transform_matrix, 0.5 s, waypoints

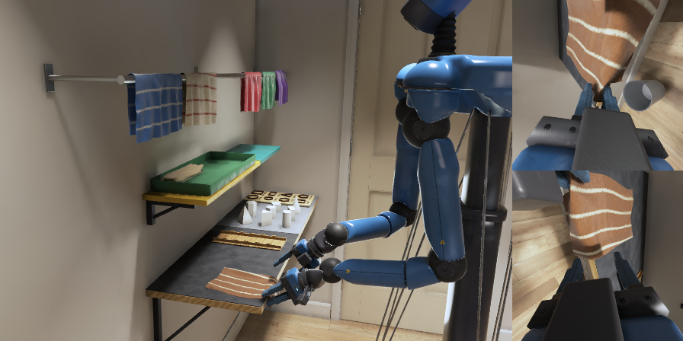R 466 28 800, 75 4 -66, 66 -2 75, 60. L 486 165 770, 85 -2 -53, -53 1 -85, 22. Base. Camera 213 1439 1468, 24 -95 -22, -97 -25 2
right matrix: -0.014 0.664 0.748 0.466 0.999 -0.019 0.035 0.028 0.037 0.747 -0.663 0.800; gripper: 0.060
left matrix: -0.018 -0.528 0.849 0.486 -1.000 0.009 -0.016 0.165 0.001 -0.849 -0.528 0.770; gripper: 0.022
base: 0.000 0.000 0.000

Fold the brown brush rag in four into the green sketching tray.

right matrix: -0.019 0.660 0.751 0.466 0.999 -0.011 0.035 0.028 0.031 0.751 -0.659 0.800
left matrix: -0.019 -0.531 0.847 0.487 -1.000 0.011 -0.015 0.165 -0.001 -0.847 -0.532 0.770; gripper: 0.000
base: -0.001 0.000 0.000
